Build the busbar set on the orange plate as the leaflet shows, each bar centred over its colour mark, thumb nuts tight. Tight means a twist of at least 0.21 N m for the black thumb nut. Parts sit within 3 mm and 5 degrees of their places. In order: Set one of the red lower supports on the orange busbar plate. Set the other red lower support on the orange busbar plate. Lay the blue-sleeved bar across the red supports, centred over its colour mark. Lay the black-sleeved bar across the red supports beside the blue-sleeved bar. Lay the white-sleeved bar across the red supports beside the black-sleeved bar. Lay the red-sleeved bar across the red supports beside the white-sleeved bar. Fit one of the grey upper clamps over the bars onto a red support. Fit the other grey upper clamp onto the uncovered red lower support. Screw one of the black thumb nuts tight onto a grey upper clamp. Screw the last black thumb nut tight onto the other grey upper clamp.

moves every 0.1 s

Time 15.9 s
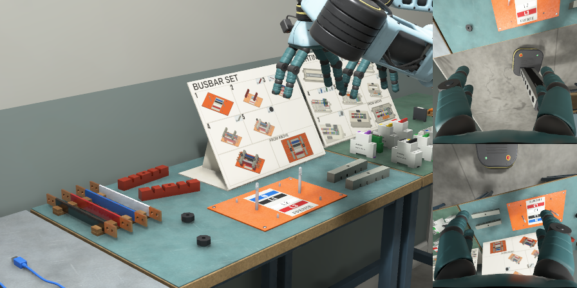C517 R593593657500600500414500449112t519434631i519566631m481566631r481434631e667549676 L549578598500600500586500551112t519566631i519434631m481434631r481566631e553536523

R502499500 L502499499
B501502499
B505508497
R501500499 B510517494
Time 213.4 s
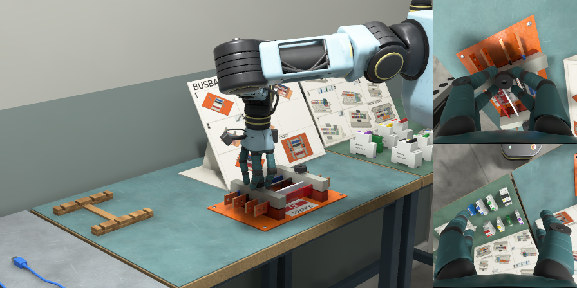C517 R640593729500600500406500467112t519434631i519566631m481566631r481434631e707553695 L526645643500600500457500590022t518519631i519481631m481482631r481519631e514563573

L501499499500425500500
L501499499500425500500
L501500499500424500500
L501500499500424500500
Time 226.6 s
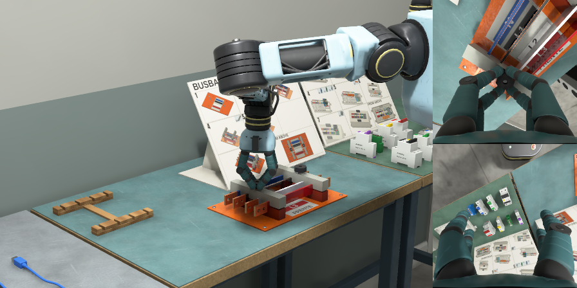C517 R640593729500600500406500466112t519434631i519566631m481566631r481434631e707553695 L526646643500600500596500471002t519508630i519490631m481493630r481510630e514563573

L501499500500563499500m500503499
L501499500500552500500t499500500i500504499m500501500r500497499
L502499500500543500500t499500500m500499500r500498499
L502499500500537500500i500503499r500498499
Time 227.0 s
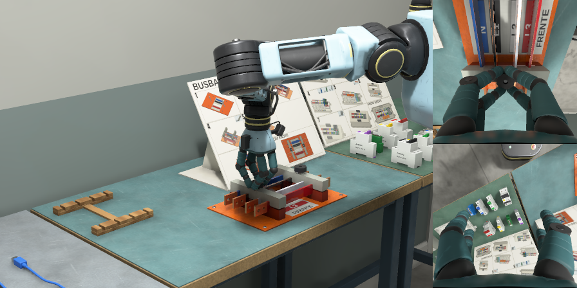C517 R640593729500600500406500467112t519434631i519566631m481566631r481434631e707553695 L526646643500600500565500424001t520507630i519490631m481495629r481511631e514563573

L502499499500526500500m500497501r500498500
L502499499500515500500t499502501i500503499r500498500
Li500503499
Li500503499r500499499
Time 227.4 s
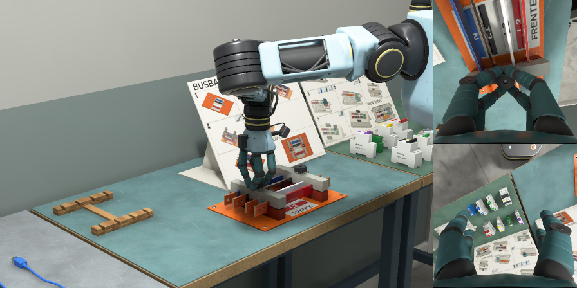C517 R640593729500600500406500466112t519434631i519566631m481566631r481434631e707553695 L526646643500600500551500414000t521506630i519489631m481496629r481512631e514563573

Lm500495502
Li500503499
Lt499504501i500501499m500494502r500499500
Lt499510502i500496500m500489502r500504500
Lt498515501i500490500m500483502r500509500
Lt498517502i500489500m500481502r500511500
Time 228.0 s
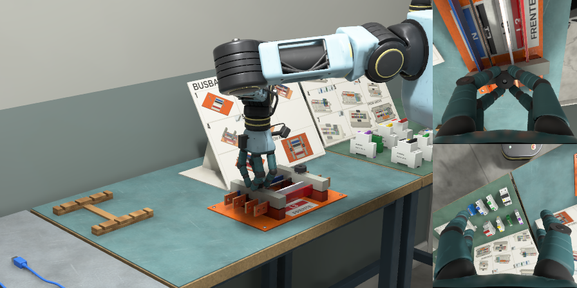C517 R640593729500600500406500466112t519434631i519566631m481566631r481434631e707553695 L526646643500600500550500414016t520515631i519484631m481489630r481517631e514563572

Lt499514500i500490499m500480502r500508500
Lt499506500i500495500m500489501
Lt499501500m500497500
hold
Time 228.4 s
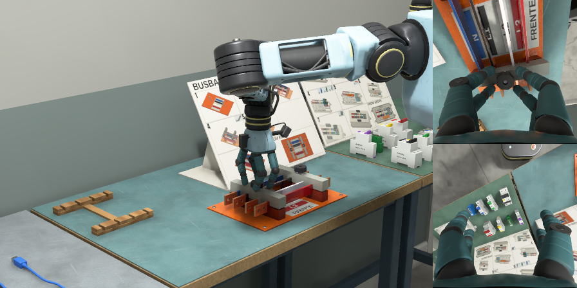C517 R640593730500600500406500467112t519434631i519566631m481566631r481434631e707553695 L526646643500600500550500413031t518524631i519477631m481476631r481523631e514563573

L501495499t500499500
L501486499m500501500
L498475496
L493465490
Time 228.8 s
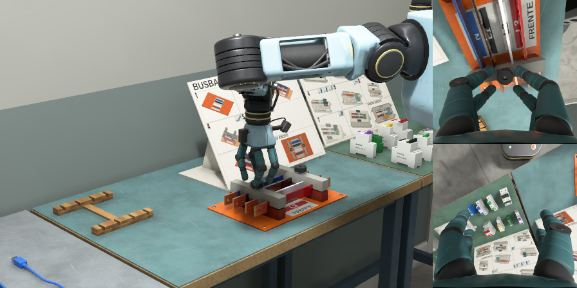C517 R640593729500600500406500467112t519434631i519566631m481566631r481434631e707553695 L526641643500600500550500413031t519523631i519477631m481476631r481523631e514561572

L486458482
L479454474e515440478
L475453469e521441475
L474455468
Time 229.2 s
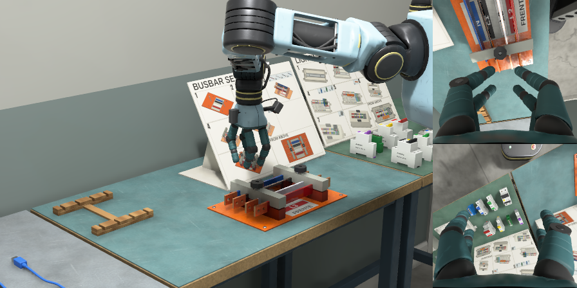C517 R640593729500600500406500467112t519434631i519566631m481566631r481434631e707553695 L519627635500600500550500413031t519523631i519477631m481477631r481523631e518543566

L477461471
L482471477
L489481485
L494490492
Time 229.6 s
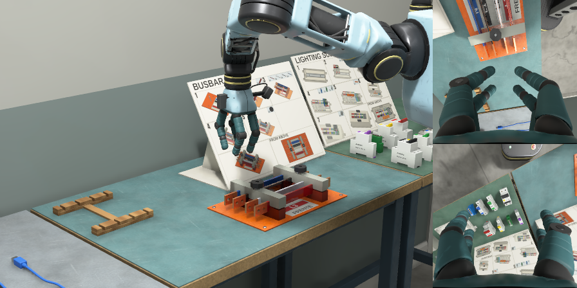C517 R640593729500600500406500467112t519434631i519566631m481566631r481434631e707553695 L514618628500600500550500413031t519523631i519477631m481477631r481523631e525532559

hold
hold
L501499499
hold
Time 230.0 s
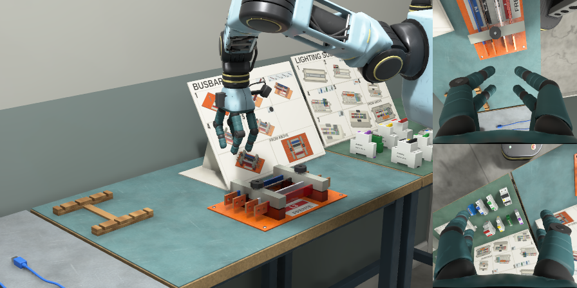C517 R640593729500600500406500466112t519434631i519566631m481566631r481434631e707553695 L513618628500600500550500413031t519523631i519477631m481477631r481523631e525532559

hold
hold
hold
hold
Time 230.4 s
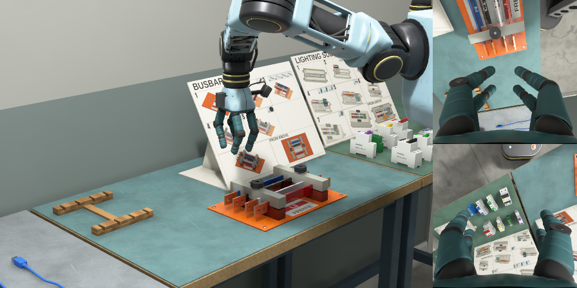C517 R640593729500600500406500466112t519434631i519566631m481566631r481434631e707553695 L513618628500600500550500413031t519523631i519477631m481477631r481523631e525532559

hold
